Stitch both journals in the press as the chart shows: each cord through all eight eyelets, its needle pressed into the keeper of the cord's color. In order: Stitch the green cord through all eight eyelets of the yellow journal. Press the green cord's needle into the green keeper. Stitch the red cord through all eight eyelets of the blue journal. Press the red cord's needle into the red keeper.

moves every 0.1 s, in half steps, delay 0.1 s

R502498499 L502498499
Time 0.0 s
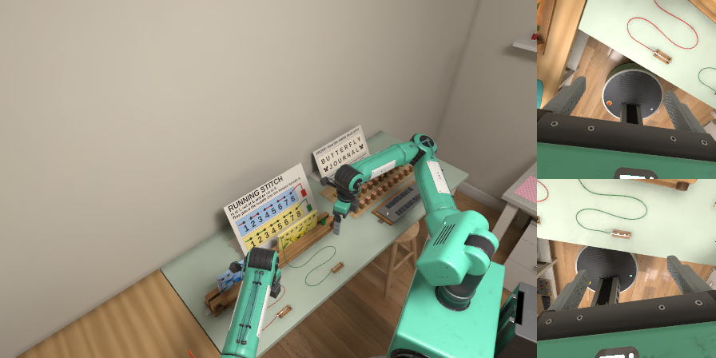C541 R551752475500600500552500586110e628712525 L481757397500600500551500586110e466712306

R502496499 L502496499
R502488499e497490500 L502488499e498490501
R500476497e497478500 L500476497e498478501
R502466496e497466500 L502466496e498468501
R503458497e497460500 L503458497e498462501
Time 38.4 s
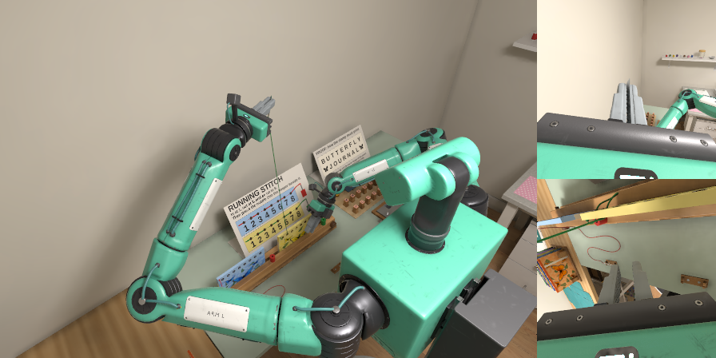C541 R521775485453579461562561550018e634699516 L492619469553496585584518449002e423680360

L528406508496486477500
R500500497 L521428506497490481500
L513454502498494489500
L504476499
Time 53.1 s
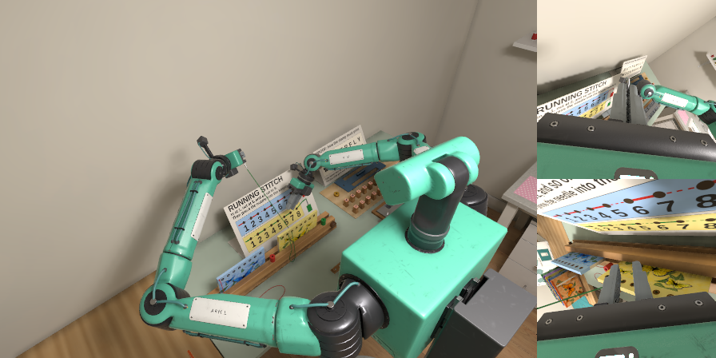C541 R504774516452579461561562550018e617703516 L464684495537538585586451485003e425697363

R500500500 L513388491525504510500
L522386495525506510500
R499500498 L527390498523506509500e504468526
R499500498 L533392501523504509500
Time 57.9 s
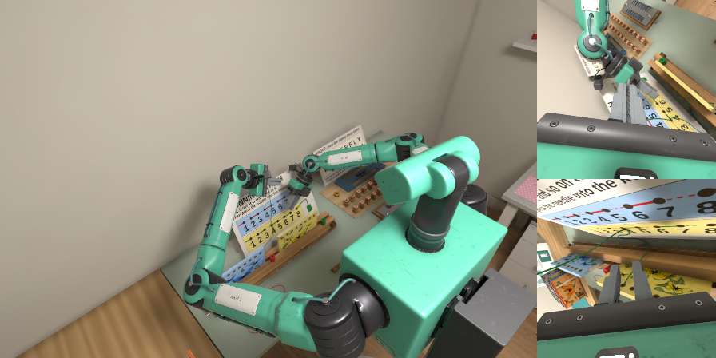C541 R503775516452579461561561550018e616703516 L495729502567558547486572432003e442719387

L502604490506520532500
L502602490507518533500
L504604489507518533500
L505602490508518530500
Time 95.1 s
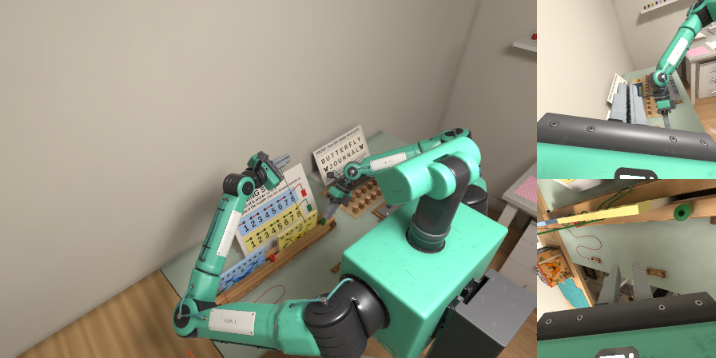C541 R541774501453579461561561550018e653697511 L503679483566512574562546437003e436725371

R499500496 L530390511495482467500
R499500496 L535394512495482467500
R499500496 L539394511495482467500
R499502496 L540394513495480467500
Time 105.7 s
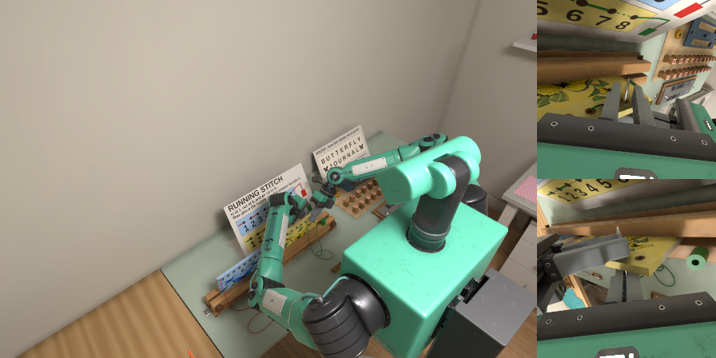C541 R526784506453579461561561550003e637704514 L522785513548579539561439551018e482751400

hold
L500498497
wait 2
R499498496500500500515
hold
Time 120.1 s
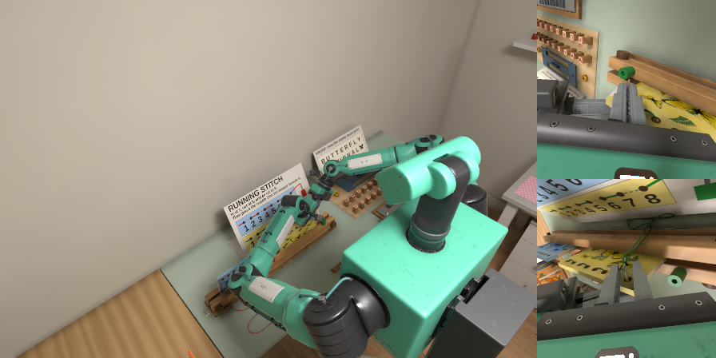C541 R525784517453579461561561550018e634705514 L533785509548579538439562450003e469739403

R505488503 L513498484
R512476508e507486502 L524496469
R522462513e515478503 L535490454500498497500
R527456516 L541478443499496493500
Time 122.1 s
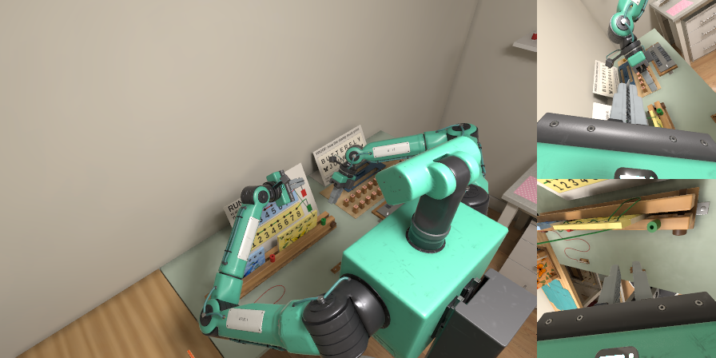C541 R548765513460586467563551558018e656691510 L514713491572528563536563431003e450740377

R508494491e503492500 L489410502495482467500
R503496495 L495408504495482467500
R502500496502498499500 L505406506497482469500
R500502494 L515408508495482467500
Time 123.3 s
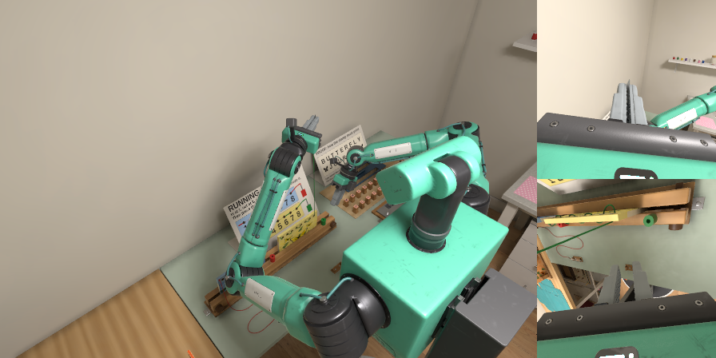C541 R549766512464588469564547561018e656690510 L526654499547492588588508454003e466733405

L507478499499496493500
L502492496
L499498496502500499500
hold
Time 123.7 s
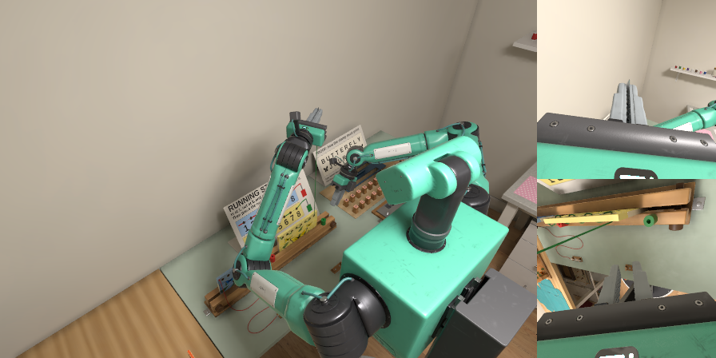C541 R549766511464588469564547561018e656690510 L528650500543490590590503457003e471732410

hold
hold
hold
hold
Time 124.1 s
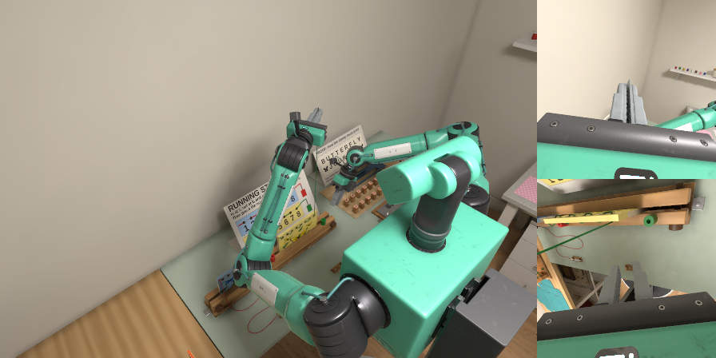C541 R549766511464588469564547561018e656690510 L528650500543490590590502457003e472732410

hold
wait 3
L500500494500500503500
L505512490502502509500
L512528487506504516500
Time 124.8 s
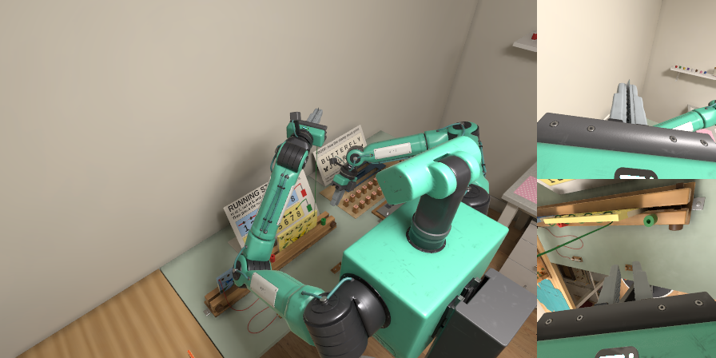C541 R549766511464588469564547561018e656690510 L528650500544491590590504457003e471732410

L517546483510508523500
L521560482512512529500
L523562480513512531500
L523564478513510534500
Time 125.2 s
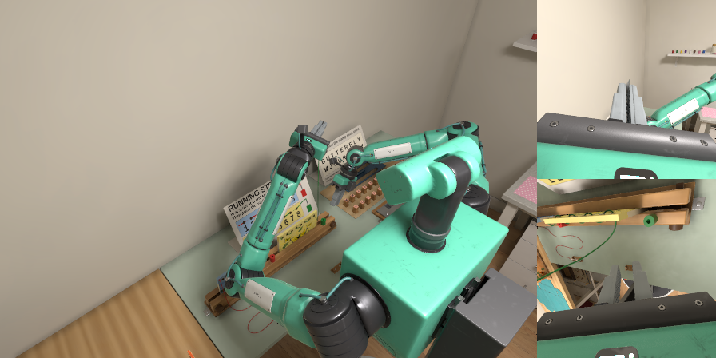C541 R549766511464588469564547561018e656690510 L532662497551493586584524452003e466735403

L523564478513510534500e466504463
L524564479513512534500e467500465
L524566479513512534500e466492466
L524564479513512534500
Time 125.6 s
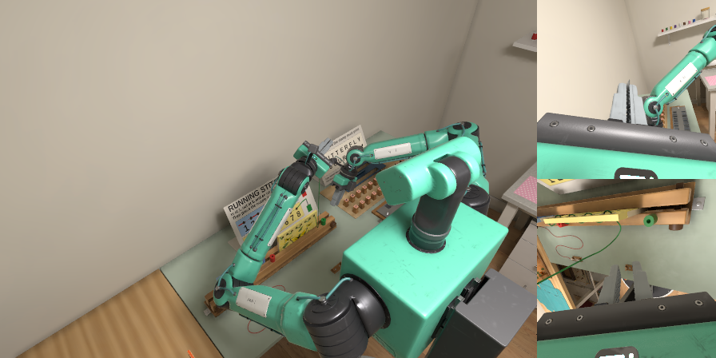C541 R549766511464588469564547561018e656690510 L538676493559498581571549450003e459736395

L524566479513512534500
L523564480512512532500
L518564482512510532500
L517566483513510534500
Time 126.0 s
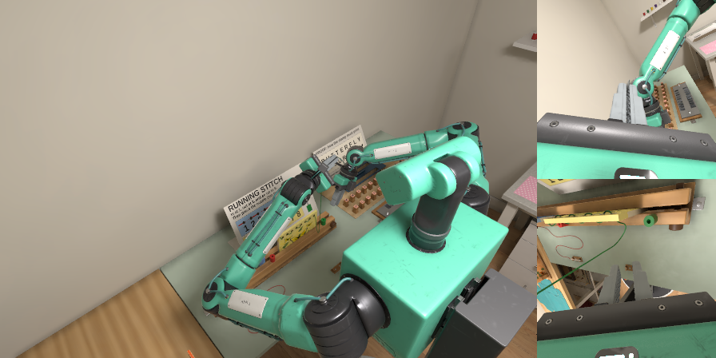C541 R549766511464588469564547561018e656690510 L543691489565506576552570450003e451733389

L515566484513512534500
L514566485513512534500
L514566488513512534500
L512566490513510534500
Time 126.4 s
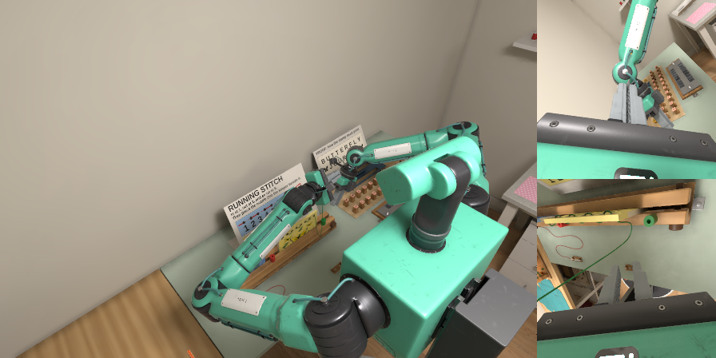C541 R549766511464588469564547561018e656690510 L546706486569515571528585455003e446728386

L509566489512510532500
L506568492513510534500
L503566495513510534500
L503566495513512534500e494480508
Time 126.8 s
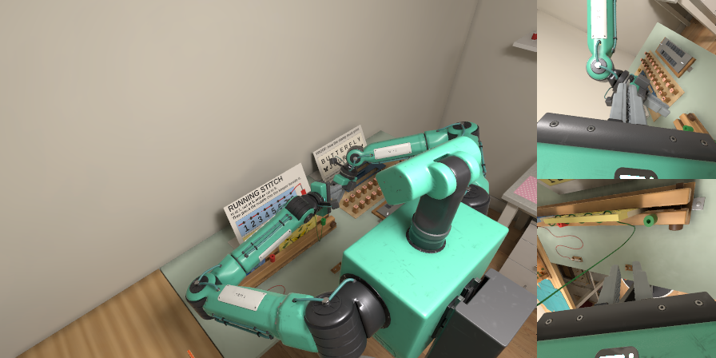C541 R549766511464588469564547561018e656690510 L548722485569525568502593464003e443723385

L502566496512512532500e496480511
L499568498512510532500e495476512
L496566501513510534500e497476515
L494566502513510534500e502482517
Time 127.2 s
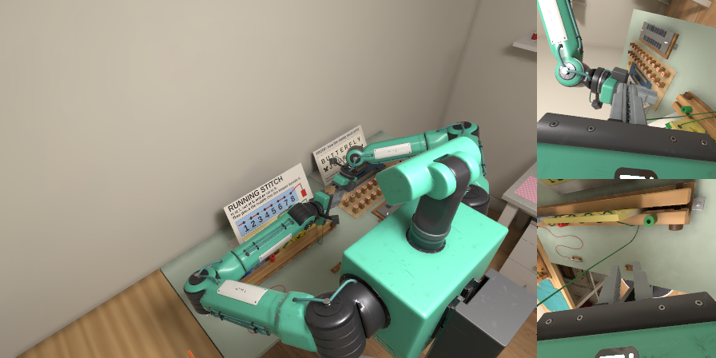C541 R549766511464588469564547561018e656690510 L548737485567535565476594474003e442719387

L491566505513510534500e504486517
L490566506513510534500
L490566506513510534500
L490566506513510534500
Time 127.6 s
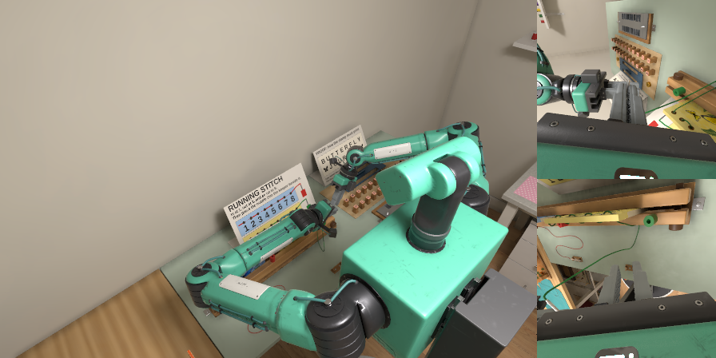C541 R549766511464588469564547561018e656690510 L546752487562545564451586487003e442717390

L490566506513510534500
L489566509513510534500
L493566514512510532500
R499502496 L500564518512510532500
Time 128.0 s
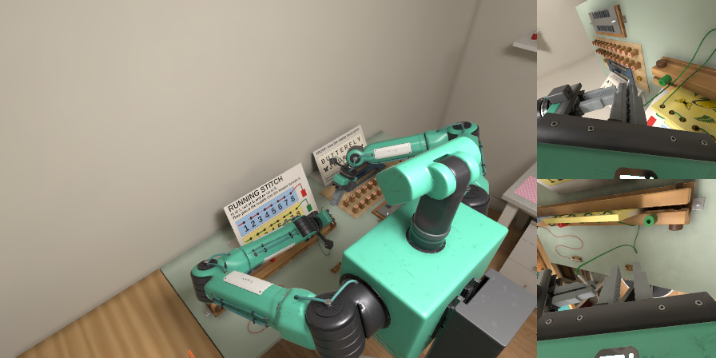C541 R549766511464588469564547561018e656690510 L544767490555554564430572500003e445717394

R495508494 L513560531513510534500
R492514491 L521556543512510532500
R495514491 L520542538508508525500
R498508494 L517524525506504516500
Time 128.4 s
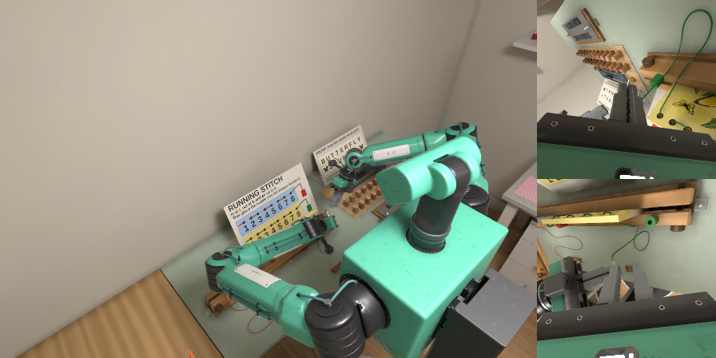C541 R548769511464588469564547561018e655691511 L547781498547560565416553512003e453719402

L509510511505502509500
R498498494
hold
hold
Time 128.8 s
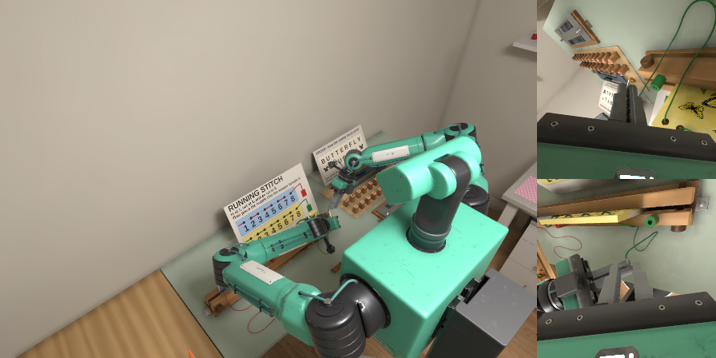C541 R548769510464588469564547561018e654691511 L548783501544561566413547515003e457720406

hold
hold
hold
hold
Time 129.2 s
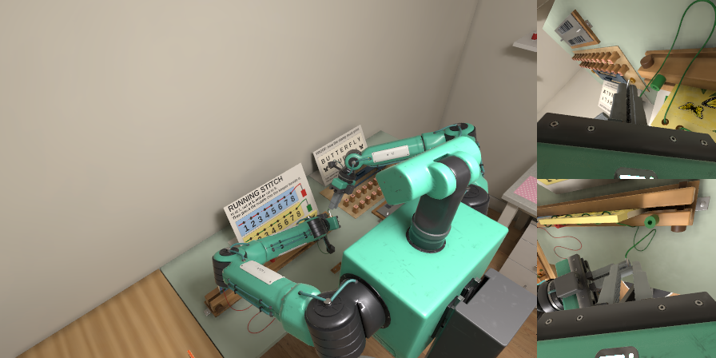C541 R548770510464588469564547561018e654691511 L548783501544561566413547515003e457720406

hold
hold
hold
hold
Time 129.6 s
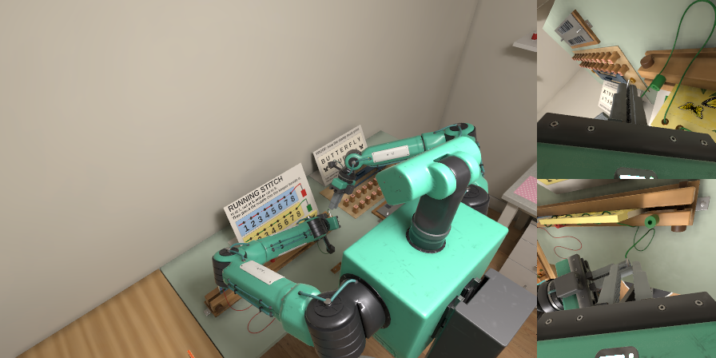C541 R548769510464588469564547561018e654691511 L548783501544561566413548515003e457720406

hold
hold
R495508494500502500500
R489520491498504501500
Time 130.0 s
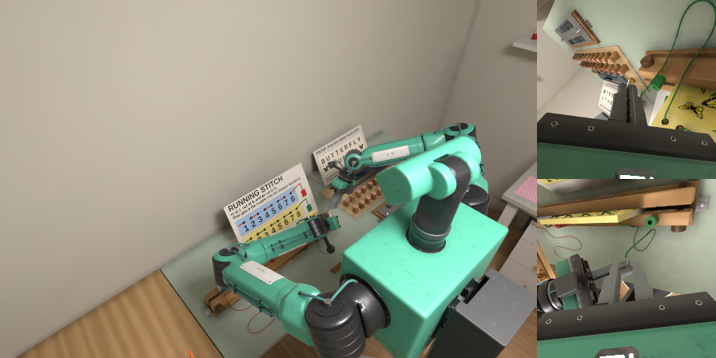C541 R548770510464588469564547561018e654691511 L548783501544561566413548515003e457720406

R487530488496504501500
R487530488496504501500
R491520489
R495510491
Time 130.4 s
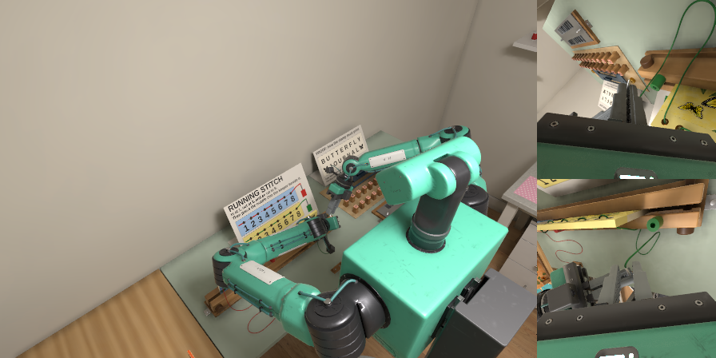C541 R545776508462587468565549558018e652694512 L548783501544561566413548515003e457720406

R498502494500500500500
hold
hold
R500498497500500500482
hold
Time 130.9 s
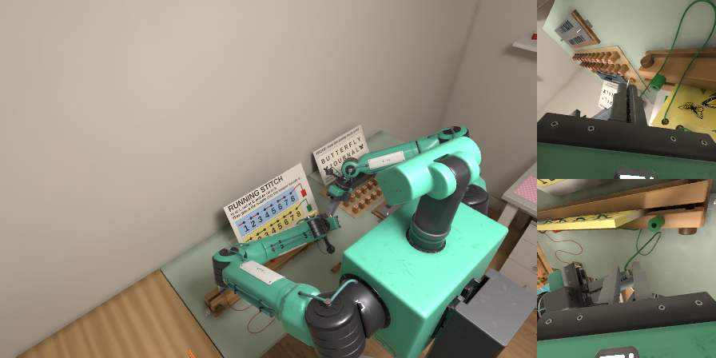C541 R544777508462587468565550558018e651695512 L548783501544561566413548515003e457720406

hold
hold
L500498497500498500515
R499498498
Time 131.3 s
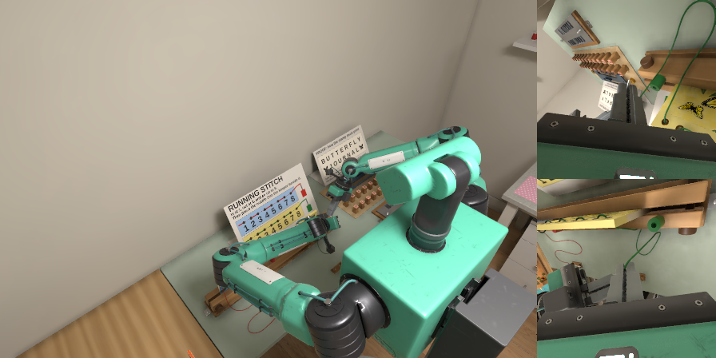C541 R545777508462587468565549558002e651695512 L548783500544561566413548515003e457720406

hold
hold
hold
hold
L494490490e492500491
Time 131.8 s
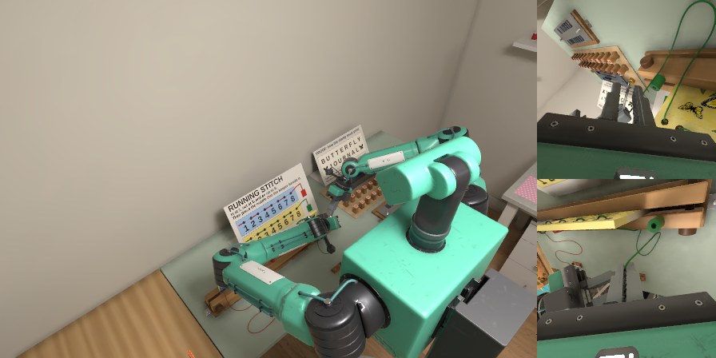C541 R544777508462587468565550557002e651695512 L548783501544561566413547514018e457721406

L486480478500500500504
R500498497503500500500 L476470460499496498500
R499498498507498502500 L463464448497492497500
R497498503514494507500 L457470444492482494500
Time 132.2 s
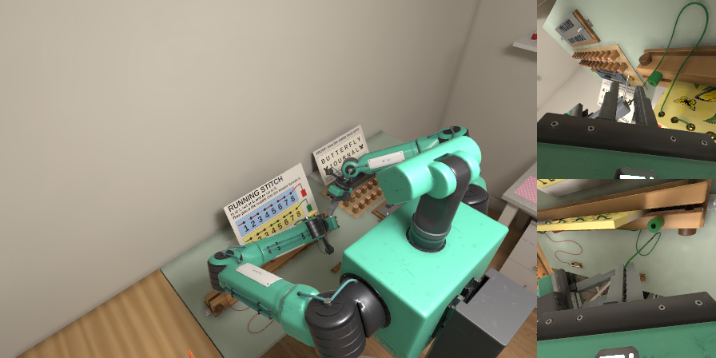C541 R544777508462587468565549558002e651695512 L545779496543561566413548512022e453720402

R495498507522490510500 L457480450488472492500
R497498508526490512500 L460490453485468492500
R495498510526490515500e507490499 L458492454484468490500
R495500510525490513500e507492499 L458494454484468490500
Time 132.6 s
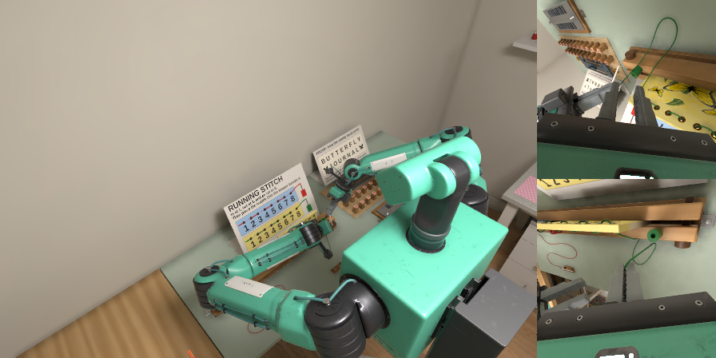C541 R544777510458588479558544569002e653695511 L536775485534565568415553492022e446723390

R495498510525490510500 L458494454484466490500
R495498507522490510500 L461496455485466492500
R497500505520492511500 L464500455485468492500
R497500503519492510500 L468506456484468490500
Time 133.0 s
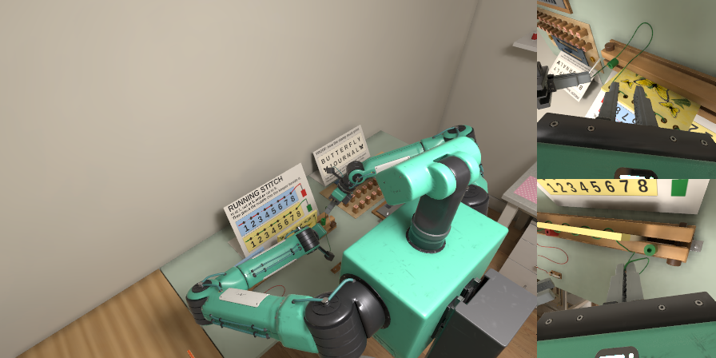C541 R543777513452587491549535580002e655694510 L526774476522571567425556465022e442726381

R495498504518492508500 L469508458484468490500
R497498505517494507500 L469510458485466492500
R497500505515494508500 L470512460483466493500
R497500503514494507500 L473516460482468492500
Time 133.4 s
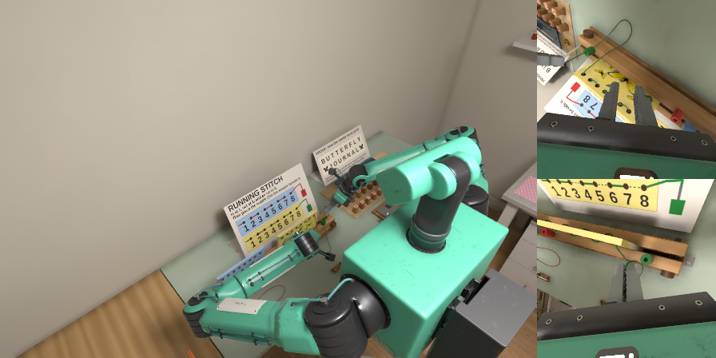C541 R542778514446584500542527587002e657694510 L519775467511578562441555441022e441730375

R498500501512496505500 L475516461484468490500
R496498501512496505500 L476518460485468492500
R496498501511496506500 L479518460485468492500
R498500501510496505500 L479520460484466490500
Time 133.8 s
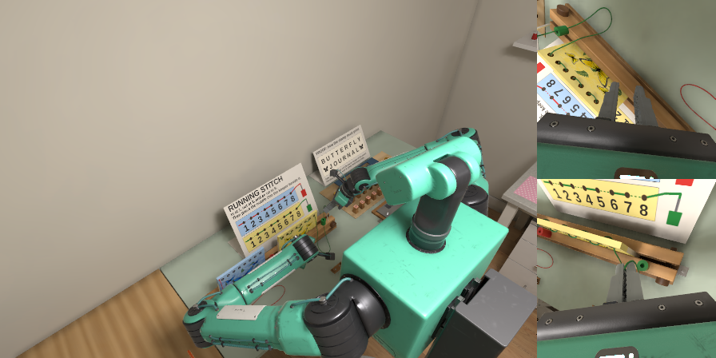C541 R541778515442582506537520591002e658695509 L513779459502585553461549422022e441733370

R498502501510496505500 L479524460484466490500
R498500501510496505500 L481524463485468492500
R498500501508496503500 L483524462485466492500
R497500500508498503500 L483526462484466490500
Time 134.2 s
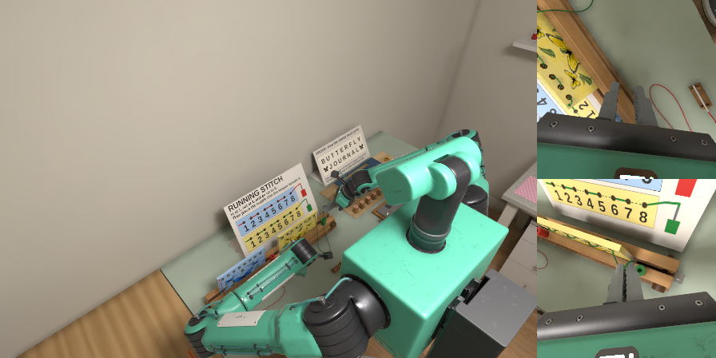C541 R541779516439579510534514593002e659697508 L509784451496591542486541410022e442737365

R497500500508498503500 L483526462484468490500
R497500500508496503500 L484526461482468492500
R498500501508496503500 L484524463483468493500
R498500501507498505500 L484526463485468492500
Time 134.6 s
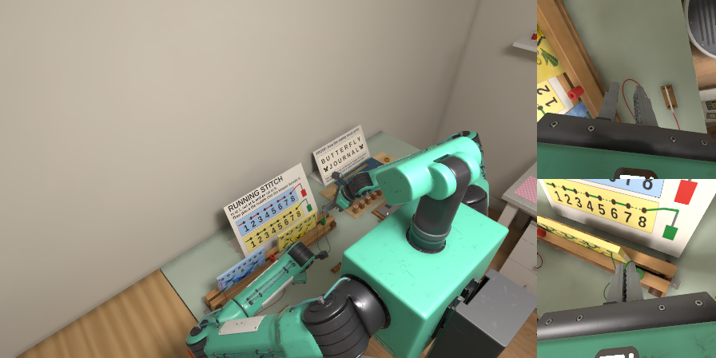C541 R540779517437577513531509595002e659698508 L505790443493596528513529405022e444741361

R498500501507498505500 L486526462485466492500
R498500501508498503500 L486526462484466490500
R498500501508496503500 L486526462484468490500
R499502498508496503500 L486526462485468492500
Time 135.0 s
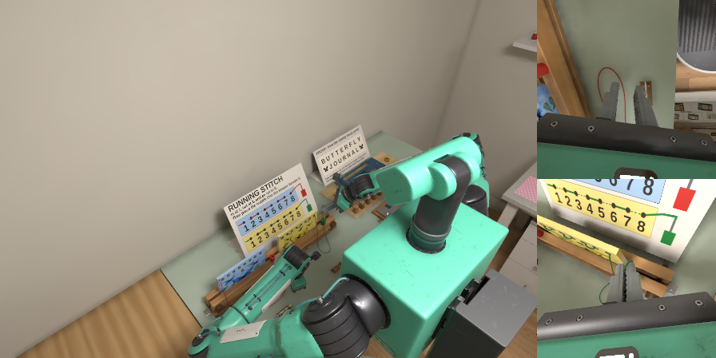C541 R540780518434574516529505596002e660700507 L502796435494599515538516409022e445744356

R497502500507498502500 L487524464485468492500
R497500500505498503500 L488520468486472493500
R500498500505498503500 L492516472489478494500
R502498499 L495508485495488497500
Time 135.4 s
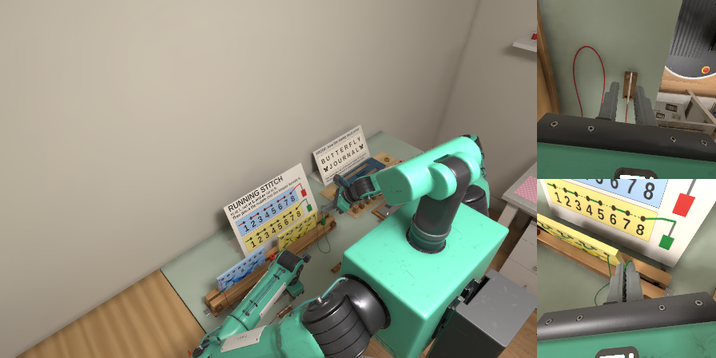C541 R539780518433572518526501596002e661701506 L499802428498600502559503419022e447747350

L498502494499496498500
hold
hold
hold
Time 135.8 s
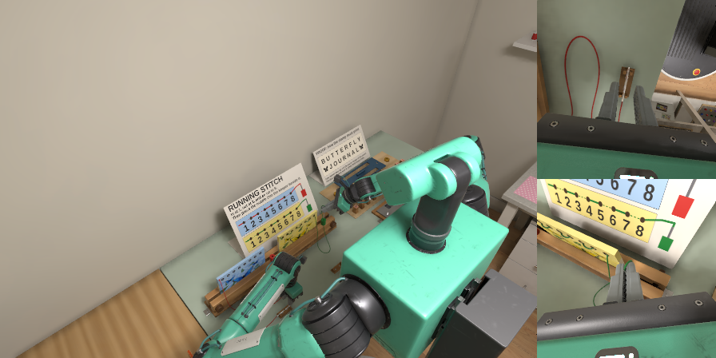C541 R540780519432571519526499597002e661702506 L498803426500600500563500423022e447747349

hold
hold
L502500499
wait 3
R499506498
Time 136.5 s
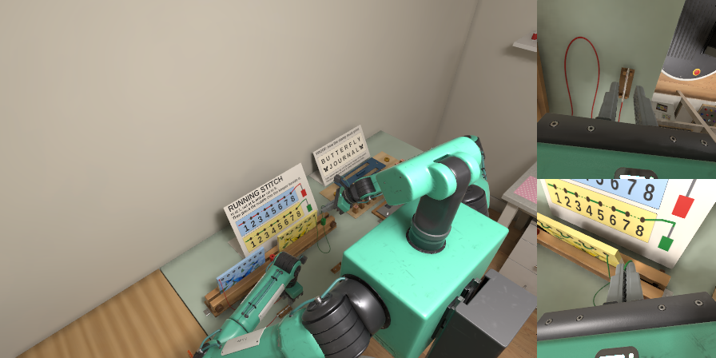C541 R540780519432571519526499597002e661702506 L498803426500600500563500423022e447747349

R497514500
R497520500
R499522498
R500522497
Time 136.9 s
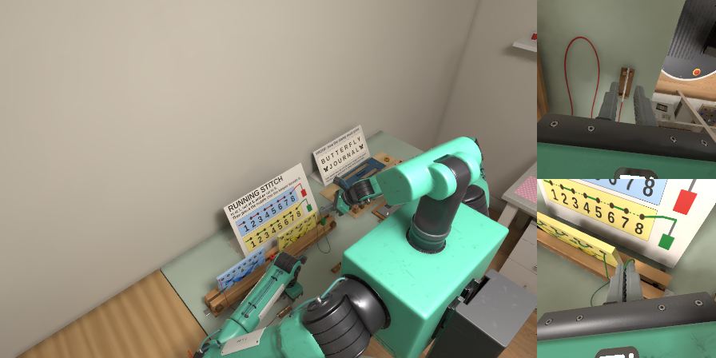C541 R539784519432571519526499597002e660703506 L498803426500600500563500423022e447747349

R500520497
R499516498
R496512498
R494516500
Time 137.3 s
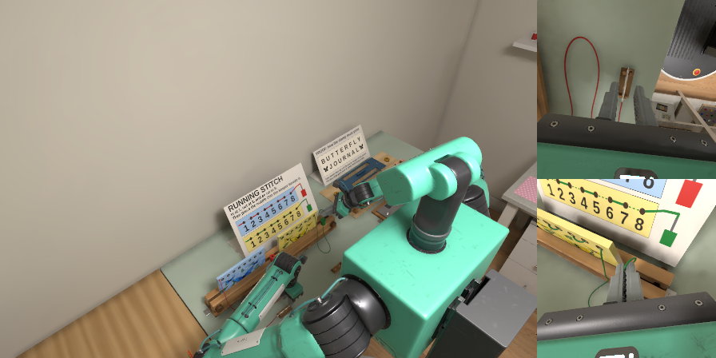C541 R539788519432571519526499597002e659706506 L499803426500600500563500423022e447747349

R494520500
hold
hold
hold
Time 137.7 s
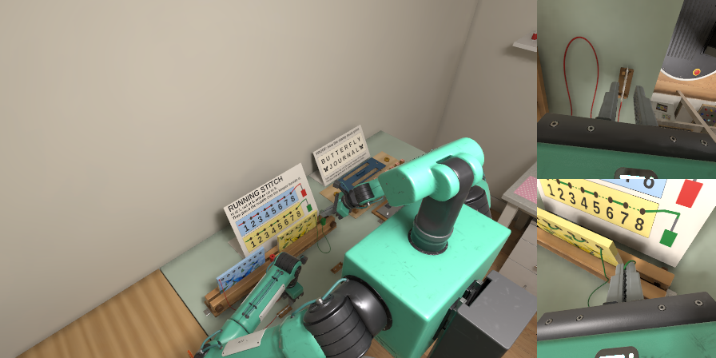C541 R539788519431570519526499597002e659706506 L499803426500600500563500423022e447747349

hold
hold
hold
hold
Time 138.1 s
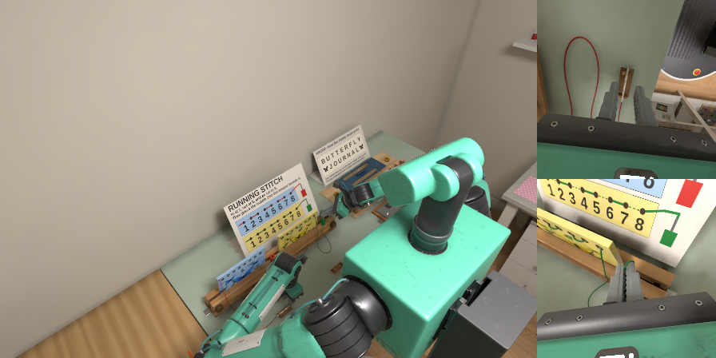C541 R539788519431570519526499597002e659706506 L499803426500600500563500423022e447747349

hold
R494514500
R497508500
R499504498
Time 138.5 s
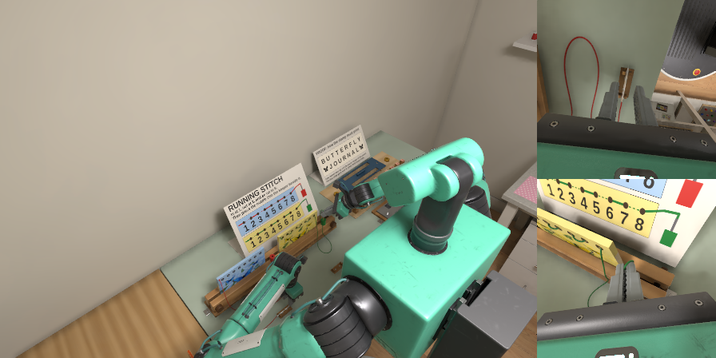C541 R539788519431570519526499597002e659706506 L499803426500600500563500423022e447747349

R500500497499500498516
hold
hold
R502496496
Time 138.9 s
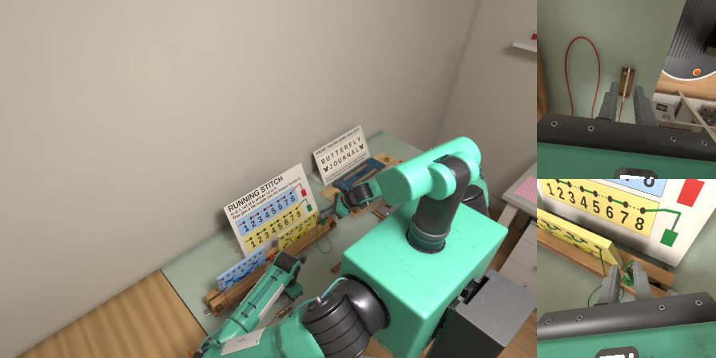C541 R539788519432571518526500597018e659706506 L498803426500600500563500423022e447747349

R502494496
R506490495
R513484494
R525474492
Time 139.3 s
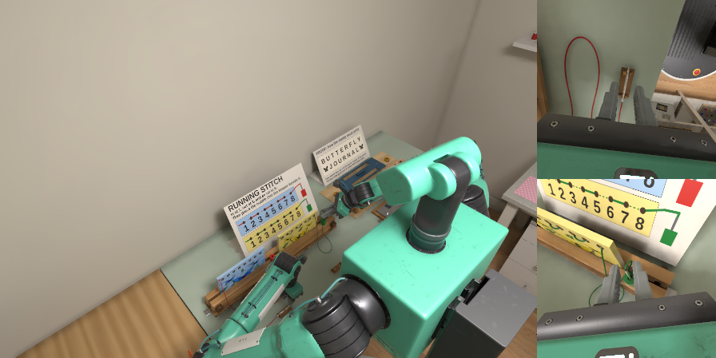C541 R540787519432571518526500597018e660705506 L498803426500600500563500423022e447747349

R531468490
R526472491
R518480493
R509490495
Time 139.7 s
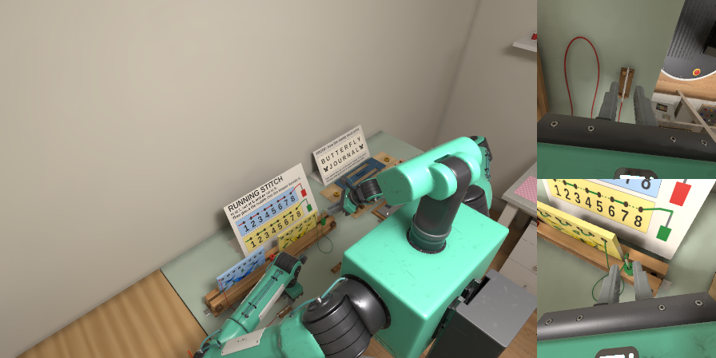C541 R546781517432571518526500597018e666701504 L499803426500600500563500423022e447747349

hold
hold
hold
L498510494500500500494
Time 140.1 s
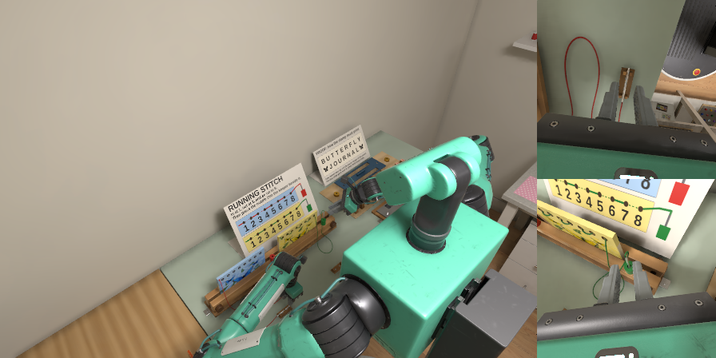C541 R546781517432571518526500597018e667700503 L498803426500600500563500423022e447747349

L494526490
L491542489
L491548489
L495542491
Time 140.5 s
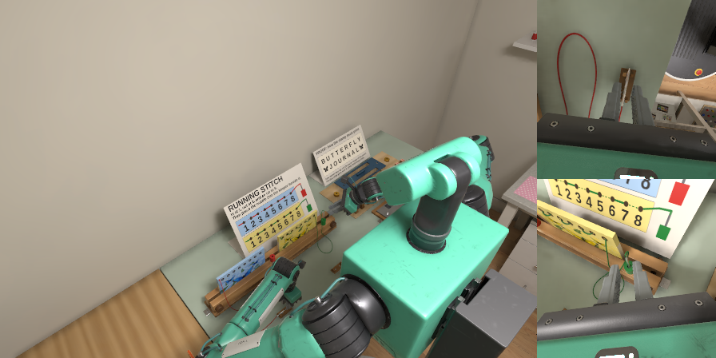C541 R546781517432571518526500597018e667700503 L497810425500600500563500423016e447748347

L496532495
L499516498
hold
hold
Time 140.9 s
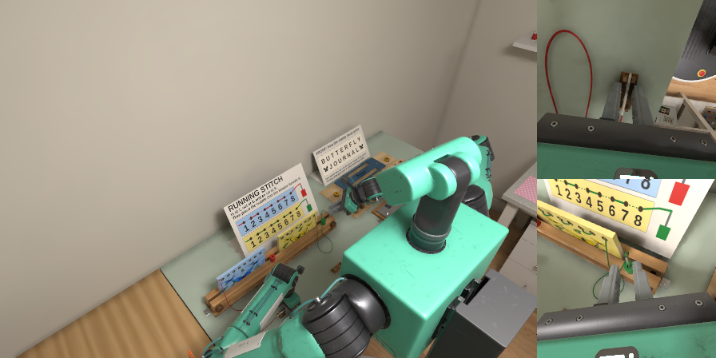C541 R546781517432571518526500597018e667700503 L496816424500600500563500423016e449750345

L500498497500500500484
hold
hold
hold
hold
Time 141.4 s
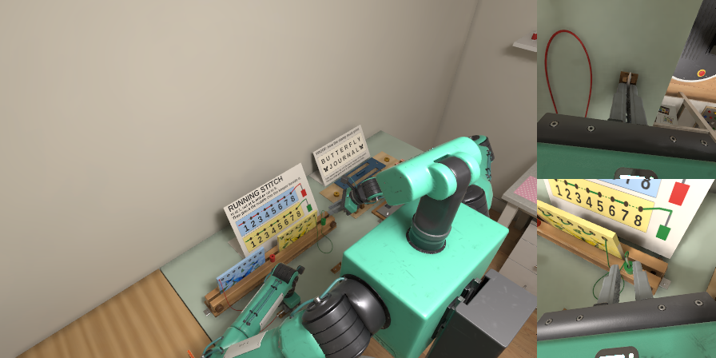C541 R546781517432571518526500597018e667700503 L496816424500600500563500423003e449750345

hold
R493496492 L500488497
R487496485 L500472497
R475494471e475508511 L495452497500496497500
R463494458496502498500 L487438498499490496500
